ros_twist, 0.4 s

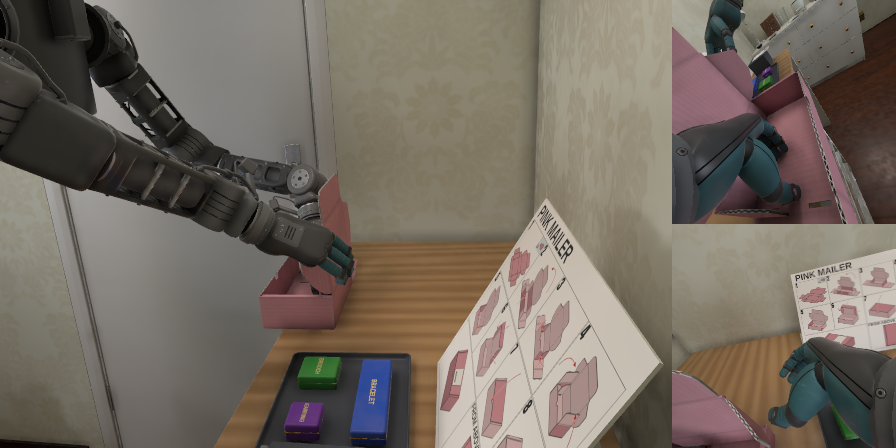R 508 -141 973, 28 64 -72, 88 -47 -8, 46, tips 15 16 124, 21 78 126, 4 77 126, -13 78 121. L 475 87 838, 5 0 -100, -11 99 -1, 51, tips 16 -14 125, 21 -80 126, 4 -80 125, -12 -80 122. Base. Camera 535 -976 1283, -1 96 -28, 100 -1 -7

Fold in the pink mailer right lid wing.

right_twist: {linear: {x: -0.019, y: 0.018, z: -0.002}, angular: {x: -0.03, y: -0.13, z: 0.00}}
right_gripper: {position: 0.047}
right_thumb: {thumb_x: 0.000, thumb_y: 0.000, thumb_z: 0.000}
right_index: {index_x: 0.000, index_y: 0.000, index_z: 0.000}
right_middle: {middle_x: 0.000, middle_y: 0.000, middle_z: 0.000}
right_ring: {ring_x: 0.000, ring_y: 0.000, ring_z: 0.000}
left_twist: {linear: {x: 0.000, y: 0.000, z: 0.000}, angular: {x: 0.00, y: 0.00, z: 0.00}}
left_gripper: {position: 0.036}
left_thumb: {thumb_x: 0.000, thumb_y: 0.000, thumb_z: 0.000}
left_index: {index_x: 0.000, index_y: 0.000, index_z: 0.000}
left_middle: {middle_x: 0.000, middle_y: 0.000, middle_z: 0.000}
left_ring: {ring_x: 0.000, ring_y: 0.000, ring_z: 0.000}
cmd_vel: {linear: {x: 0.000, y: 0.000}, angular: {z: 0.000}}
